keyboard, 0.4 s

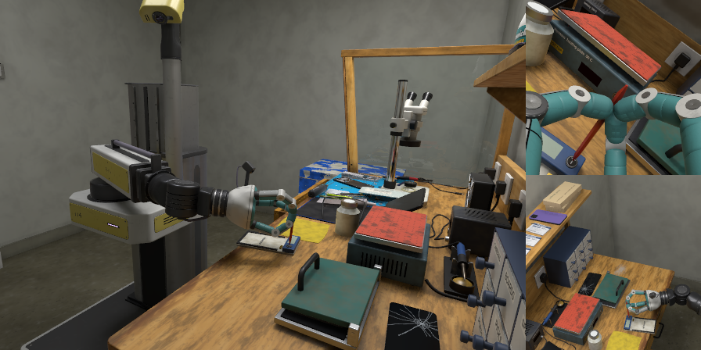R 80 243 667, 100 9 -1, -1 1 -100, 1, tips 0 -9 132, 6 6 132, -5 5 132. Camera 341, 1 24 97, 100 -4 0

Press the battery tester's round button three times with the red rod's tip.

> r2 z3 thumb 0 2 -2 index -3 -2 -3 middle 3 -2 -4
